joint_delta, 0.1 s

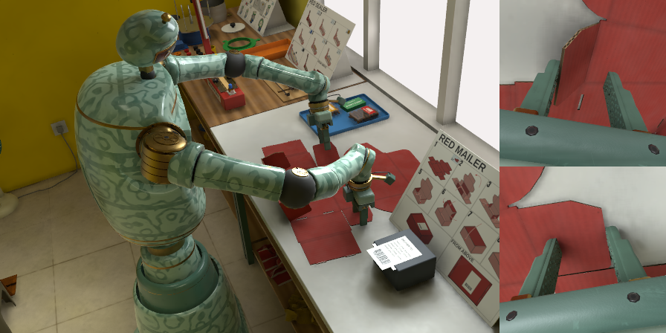R joints 81 28 -94 67 105 -83 67, 579 -192 794, 2 5 -100, -4 -100 -5, 47. L joints 83 26 -90 63 120 -79 53, 593 131 841, -1 -33 -94, -4 -94 33, 47. Torso joints 303. Base. Camera 111 -1280 1845, 12 81 -58, 96 -24 -13

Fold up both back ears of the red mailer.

R496499502499499508495499 L500506524512541509485499
